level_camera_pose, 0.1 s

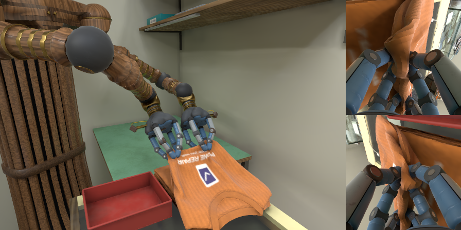R -6 363 729, 38 67 -63, 41 49 77, 10, tips 0 -12 179, 15 1 181, -1 17 181, -11 -3 179. L 115 364 786, 25 67 -70, 86 -49 -16, 10, tips 0 13 179, 17 -3 180, 2 -16 180, -12 2 179. Base. Camera 1377, -1 28 96, 100 3 0
R499591432538567437541549577010t500500500i500500500m500500500r500500500 L529591447525567430586451484010t500500500i500500500m500500500r500500500 B500500500

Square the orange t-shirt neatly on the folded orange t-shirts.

R497594436538567437541549577000t500516490i473498482m501472482r523503485 L527594450525567430586451484000t500483490i473503484m498525484r524499484
